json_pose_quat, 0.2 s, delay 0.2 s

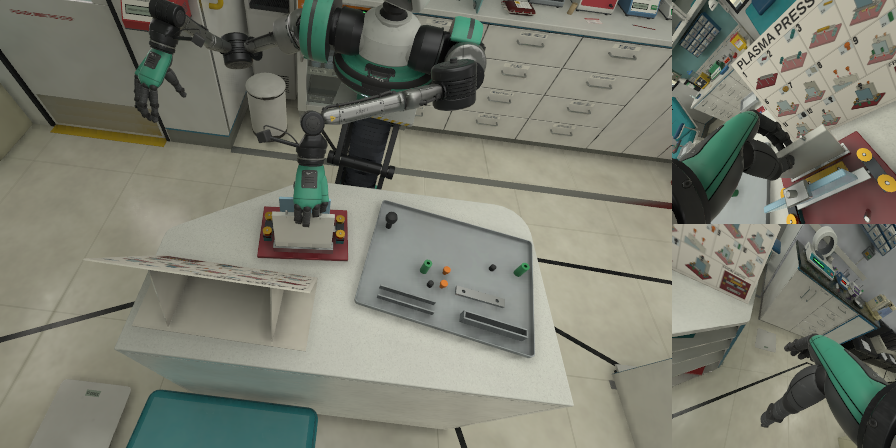R 399 -521 221, -1 0 -100, 98 -20 -1, 96, tips 15 -12 123, 21 106 124, 4 106 125, -13 107 122, -28 104 102. L 599 -69 175, 0 1 -100, -96 -28 0, 8, tips 15 -35 124, 23 -58 125, 6 -58 125, -10 -43 56, -22 -42 51. Base. Camera 1054 84 868, -55 -9 -83, -27 96 8
{"right": {"position": [0.399, -0.521, 0.221], "rotation": [0.002, -0.774, -0.633, 0.005], "gripper": 0.096, "thumb": [0.015, -0.012, 0.123], "index": [0.021, 0.106, 0.124], "middle": [0.004, 0.106, 0.125], "ring": [-0.013, 0.107, 0.122], "little": [-0.028, 0.104, 0.102]}, "left": {"position": [0.599, -0.069, 0.175], "rotation": [0.004, -0.800, 0.599, 0.001], "gripper": 0.008, "thumb": [0.015, -0.035, 0.124], "index": [0.023, -0.058, 0.125], "middle": [0.006, -0.058, 0.125], "ring": [-0.010, -0.043, 0.056], "little": [-0.022, -0.042, 0.051]}, "base": [0.000, 0.000, 0.000]}

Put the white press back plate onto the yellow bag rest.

{"right": {"position": [0.399, -0.521, 0.222]}, "left": {"position": [0.598, -0.069, 0.187], "gripper": 0.014, "thumb": [0.015, -0.032, 0.124], "index": [0.025, -0.060, 0.125], "middle": [0.006, -0.060, 0.125], "ring": [-0.010, -0.044, 0.055], "little": [-0.021, -0.041, 0.051]}}
